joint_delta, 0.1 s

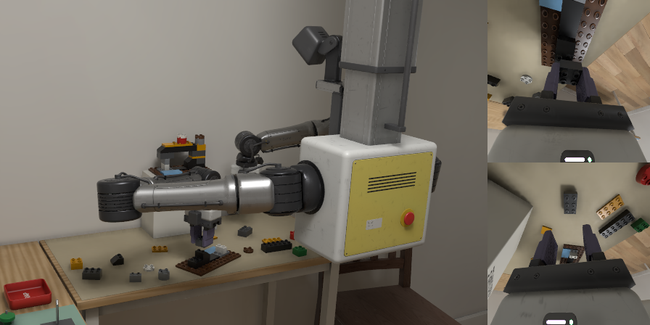R joints 98 12 -102 87 -81 80 -61, 534 14 139, 0 0 -100, -72 -69 0, 45. L joints 79 65 -89 136 81 -87 6, 358 264 87, 0 0 -100, -91 -42 1, 30. Torso joints 422. Base. Camera -1098 1057 734, 82 -52 -24, -52 -85 5

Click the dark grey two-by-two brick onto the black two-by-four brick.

R470500473496475465577500 L495534495495489511443470 T497 B500500500
